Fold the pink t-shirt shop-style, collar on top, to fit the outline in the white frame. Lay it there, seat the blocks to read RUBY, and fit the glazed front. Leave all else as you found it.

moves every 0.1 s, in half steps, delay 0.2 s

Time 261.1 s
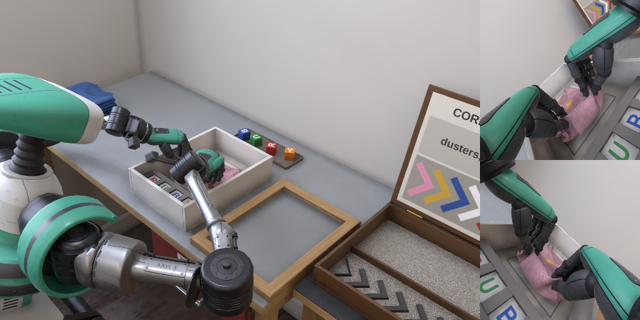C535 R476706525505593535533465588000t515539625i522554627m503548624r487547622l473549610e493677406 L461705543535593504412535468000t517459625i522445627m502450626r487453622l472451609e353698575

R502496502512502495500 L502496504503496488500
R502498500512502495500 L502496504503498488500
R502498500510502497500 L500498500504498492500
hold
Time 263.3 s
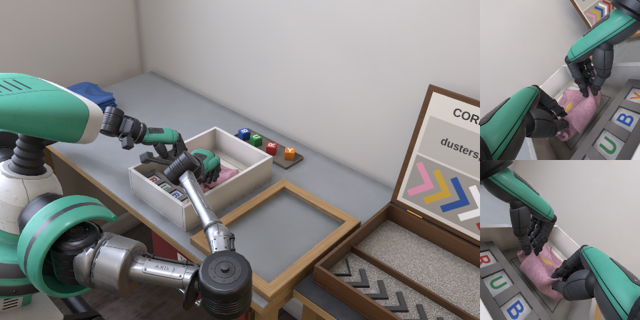C535 R473704522503595532533469589000t515539625i523554627m502548624r487547622l473549610e493675405 L458703540532595502411531468000t517459626i522444627m501450626r487453622l472451609e354697575

R492498492492498502500 L491498490496502508500
R492498492490498503500 L491498490498502508500
R492498492490498505500 L494498492498502508500
R492498492492498502500 L494498492498502508500
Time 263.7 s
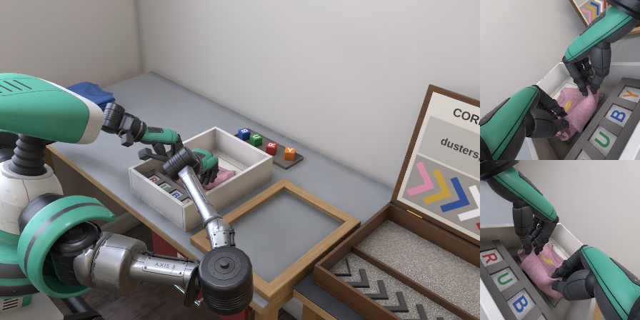C535 R472704520500596526532475591000t515539625i523554627m503548624r487547622l473549610e493673406 L456703538527596499408525469000t517459626i522445627m502451626r487453622l472451609e356696575

R492500492492496502500 L492498492497502510500
R492500492490496503500 L491498490497502510500e506488502
R492498492490498503500 L492498492496502508500e506488502
R492498492492498502500 L494498492498504508500
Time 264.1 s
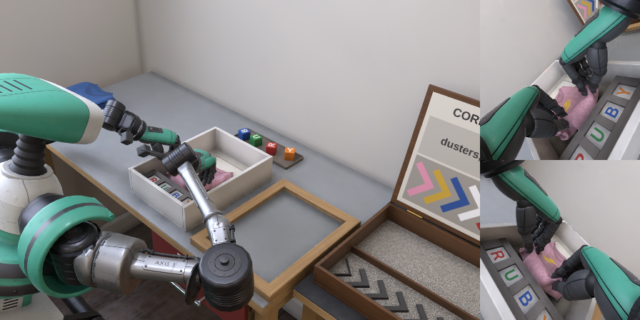C535 R470704518498598521531481593000t515539625i523554627m503548624r487547622l473549610e493672407 L454703536521598497407519470000t517459626i522445627m502451626r487453622l472451609e357695575

R492500492492496502500 L492500492498504508500
R492498492492496502500 L493498490498502508500
R490498493490496503500 L491498490496502508500
R489498491490498503500 L491498490497502510500
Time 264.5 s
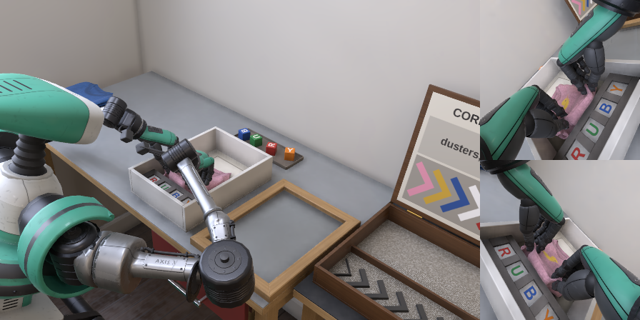C535 R468704517496599515529487595000t515539625i523554627m503548624r487547622l473549610e493671408 L452703535515599495405513471000t517459626i522445627m502451626r487453622l472451609e359693575

R489498491490498503500 L492498492499502510500
R489500491492498502500 L494498492498502508500
R492500492492498502500 L492500492498504508500
R492500492492498502500 L492498492496504508500
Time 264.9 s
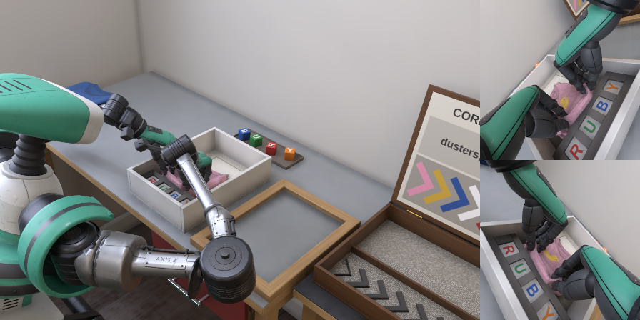C535 R466704515494599508528494596000t515540625i523554627m503548624r487547622l473549610e494671409 L451703533509599494404507472000t517459626i522445627m502451626r487453622l472451609e361693575

R492500492492496502500 L494498492496502508500
R494500494494498502500 L496498494
R496500496 L496500496
hold
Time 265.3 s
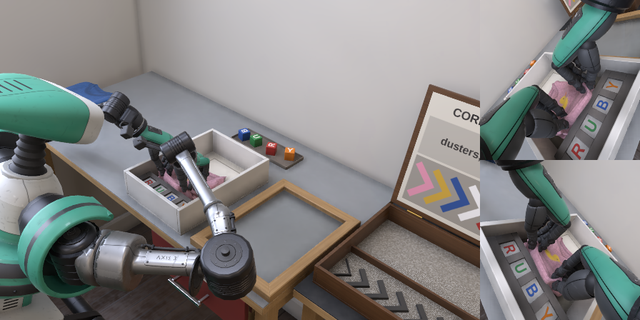C535 R465704513492600503526499596000t515540625i523554627m503548624r487547622l473549610e494670411 L449703531503600491403501474000t517459626i522445627m502451626r487453622l472451609e362692575

L498498498500500502500
L500498500
hold
L500500500
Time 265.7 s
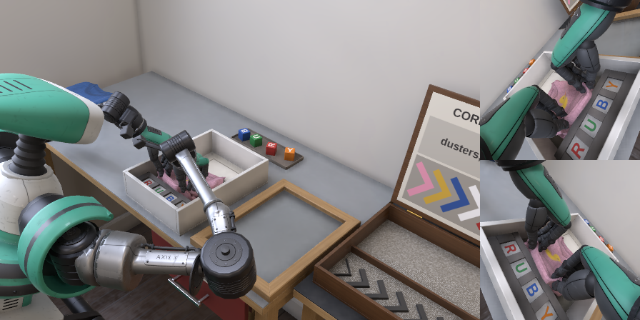C535 R464704513492600503527500596000t515540625i523554627m503548624r487547622l473549610e494670411 L449702531502600491403500474000t517459626i522445627m502451626r487453622l472451609e363692575

hold
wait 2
R502498502502500500500 L502498502502500496500
R506498504504500498500 L504498506502500494500
R508498506508502498500 L506498508502498492500
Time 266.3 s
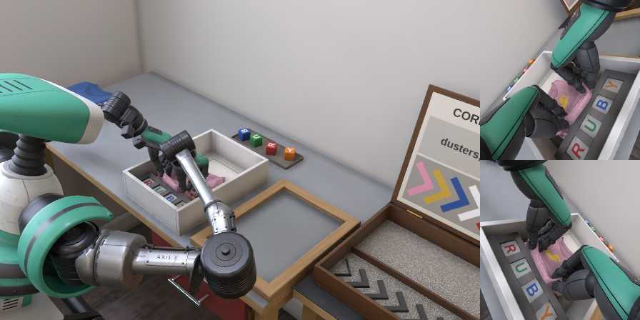C535 R465704513492600503527499596000t515540625i523554627m503548624r487547622l473549610e494670411 L449703531503600492403501474000t517459626i522445627m502451626r487453622l472451609e362692575

R510498505510502497500 L508498508503496490500
R510496507512504497500 L509496510503496490500
R512496509512504495500 L509498510503498488500
R511498509512504495500 L511498511503496488500
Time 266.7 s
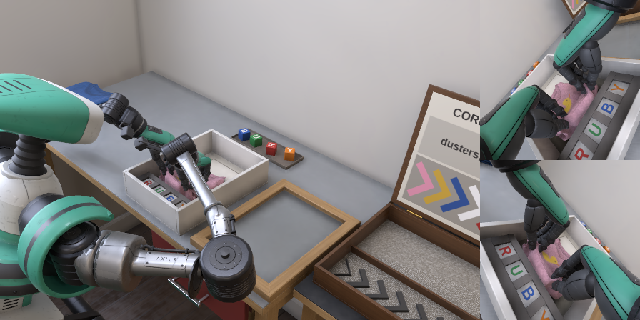C535 R467703515493599509528493596000t515540625i523554627m502548624r487547622l473549610e494671409 L451702533510599494404508472000t517459626i522445627m502451626r487453622l472451609e361693575

R512500509512504497500 L511500511505496488500
R512500509514504497500 L511498511505496486500
R514500509514504495500 L511500511505496486500
R513500511516504493500 L511500511503496486500
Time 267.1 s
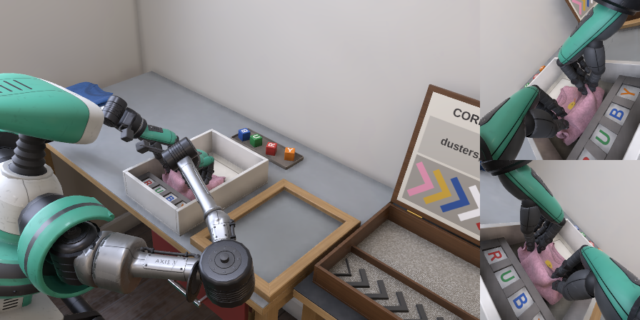C535 R469703517496598518531484594000t515540625i523554627m502548624r487547622l473549610e493672407 L454702536519598497406517471000t517459626i522444627m502451626r487453622l472451609e358694575

R513500511516504495500 L513502511503496486500
R512500509516504495500 L513502511505496486500
R512500509514504495500 L513502511505496486500
R511502509514504495500 L511502509505498486500
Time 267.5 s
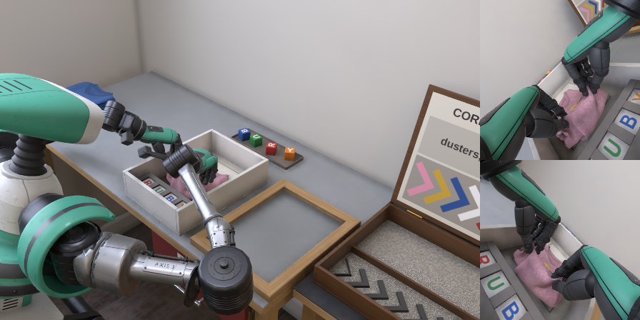C535 R472703520501596528532473591000t515540625i523554627m502548624r487547622l473549610e493674404 L457702538528596501409527469000t517459626i522444627m502451626r487453622l472451609e356696575

R511502509514502495500 L509502510505498486500
R511504509514502495500 L509502510503496486500
R510504507512504495500 L508502508503496488500
R508504508512504495500 L508504508503498488500
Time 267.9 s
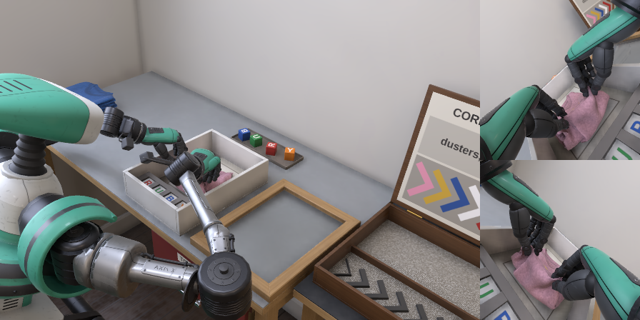C535 R475704522504593537533464587000t515540625i523554627m502549624r487547622l473549610e492676403 L459703540537593505413537468000t517459625i522444627m501451627r487453622l472451609e353698575

R506502506510502495500 L508504508503498490500
R506502506510502495500 L506504508504498492500
R506502504508502498500 L504502506504498492500e492500500
hold
